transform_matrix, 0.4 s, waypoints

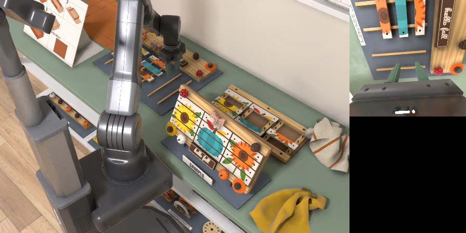R 491 299 87, 0 -1 -100, 99 12 0, 40. Base. Camera -300 -776 1229, 40 55 -73, 79 -61 -2
matrix: -0.116 0.993 0.001 0.491 0.993 0.116 -0.011 0.299 -0.011 0.000 -1.000 0.087; gripper: 0.040
base: 0.000 0.000 0.000

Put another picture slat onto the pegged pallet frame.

matrix: -0.107 0.994 0.001 0.421 0.994 0.107 -0.012 0.420 -0.012 0.000 -1.000 0.066
